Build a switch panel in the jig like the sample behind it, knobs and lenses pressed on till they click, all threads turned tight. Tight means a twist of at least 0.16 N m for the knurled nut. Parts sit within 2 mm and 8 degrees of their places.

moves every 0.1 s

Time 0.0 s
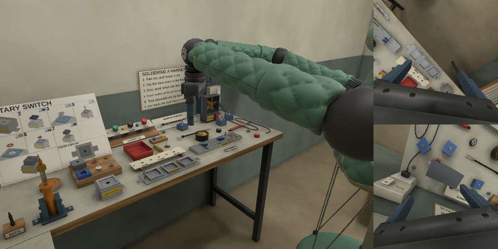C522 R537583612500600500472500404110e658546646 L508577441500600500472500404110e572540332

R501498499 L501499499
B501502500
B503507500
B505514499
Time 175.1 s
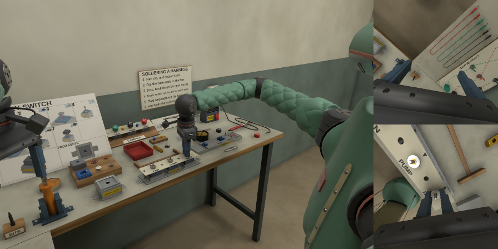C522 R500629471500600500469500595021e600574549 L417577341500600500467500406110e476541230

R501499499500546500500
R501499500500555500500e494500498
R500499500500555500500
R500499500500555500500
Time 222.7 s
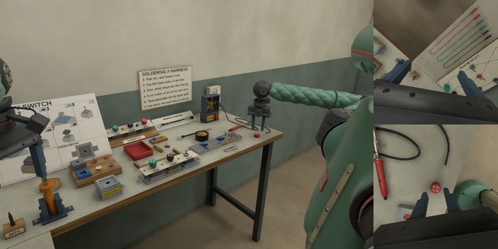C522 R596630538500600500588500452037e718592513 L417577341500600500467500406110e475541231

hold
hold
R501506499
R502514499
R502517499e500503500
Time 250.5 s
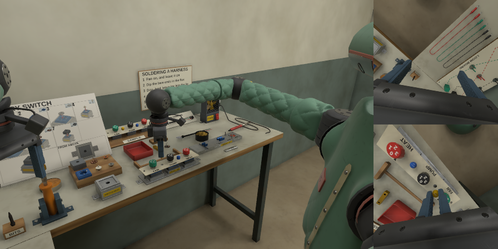C522 R475619453500600500511500401014e568572539 L417577341500600500467500406110e476541230

hold
hold
R501508500
R500517500
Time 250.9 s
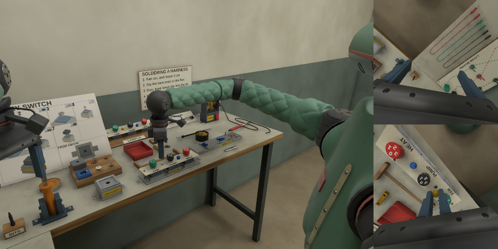C522 R475622453500600500511500401014e568573539 L417577341500600500467500406110e476541230

R500519500
R501515500
R502511500e496505498
R501507500e497504499
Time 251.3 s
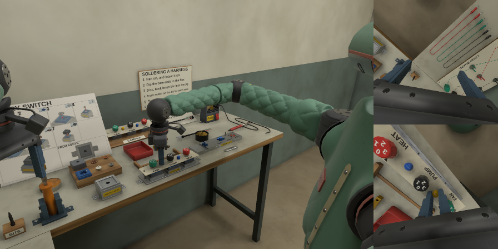C522 R475628453500600500511500401014e568576539 L417577341500600500467500406110e476541230

R501503500e497504499
Re496502498
hold
hold
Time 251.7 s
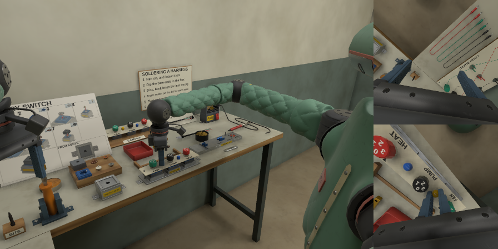C522 R475629453500600500511500401014e568576539 L417577341500600500467500406110e476541230

R501503500
R501506500
R501509500
R501511500
R501513500
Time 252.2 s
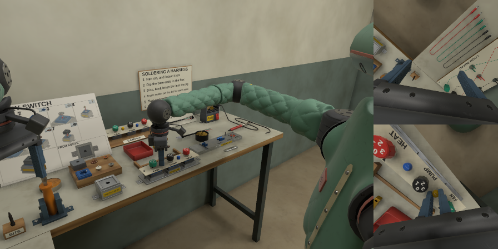C522 R475629453500600500511500401014e568576539 L417577341500600500467500406110e476541230

R501513500
hold
hold
R501507501
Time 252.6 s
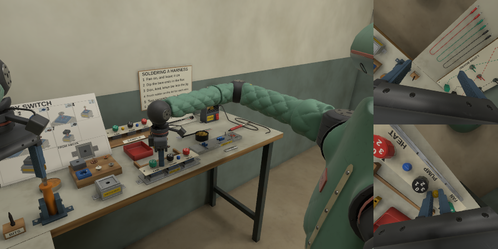C522 R475630453500600500511500401014e568577539 L417577341500600500467500406110e475541231

R501502501
R501496500
R501492500
R501491500
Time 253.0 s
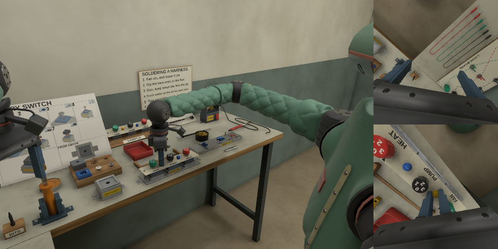C522 R475629453501600500511500401014e568576539 L417578341500600500467500406110e476541231

hold
hold
hold
hold
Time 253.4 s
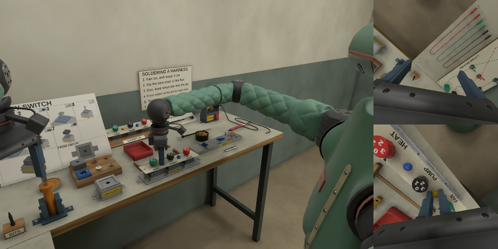C522 R475628453500600500511500401014e568576539 L417577341500600500467500406110e476541230

R500500500
R500504500500500500511
hold
R501500500
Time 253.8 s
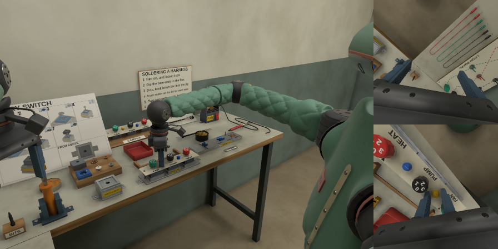C522 R475630453500600499511499401025e568577539 L417577341500600500467500406110e476541230

hold
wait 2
R501492500
R501484500500500501503
R501480500
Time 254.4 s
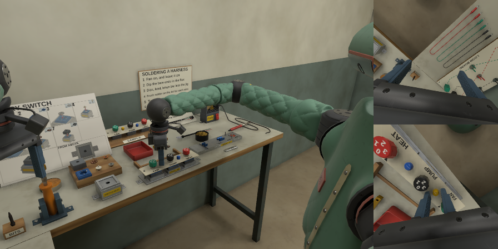C522 R475627453500600500511500401025e568576539 L417577341500600500467500406110e476541230

R501480500500500500510e495491497
R501479500
R501479500500500500508
R501479500
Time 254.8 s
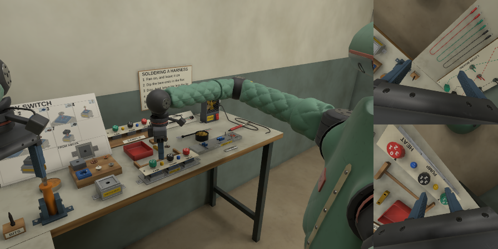C522 R475619453500600500511500401043e568572539 L417577341500600500467500406110e476541230

R501478500500500500510
R501476500
R501474501500500500512
R501471501e496489497
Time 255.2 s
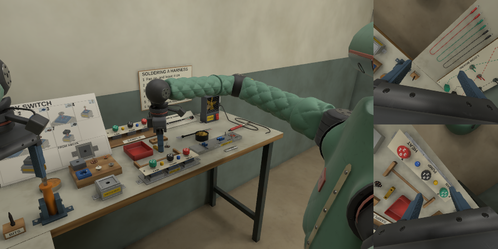C522 R475609453500600500511500401065e568568538 L417577341500600500467500406110e476541230

R501470500500500500505e496487497
R502476500
R501483500
R501492500
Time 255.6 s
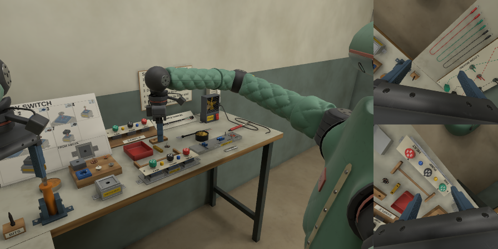C522 R475599453500600500511500401070e568563538 L417577341500600500467500406110e476541230

hold
hold
hold
hold
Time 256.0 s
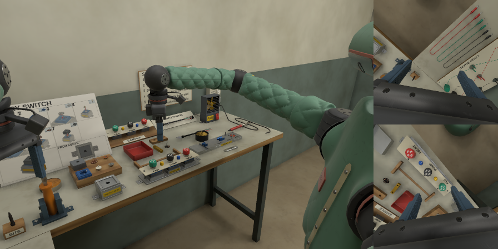C522 R475599453500600500511500401070e568563538 L417577341500600500467500406110e476541230

hold
hold
hold
hold
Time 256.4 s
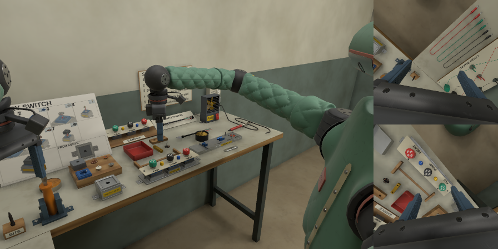C522 R475599453500600500511500401070e568563538 L417577341500600500467500406110e476541230

done
